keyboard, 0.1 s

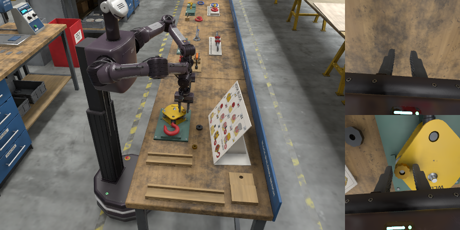R 61 976 1354, 0 100 1, -98 0 18, 38. L 88 980 1599, 0 100 0, -99 0 11, 29. Base. Camera 1920, -1 60 80, 100 1 0

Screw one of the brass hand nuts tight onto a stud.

R> q12
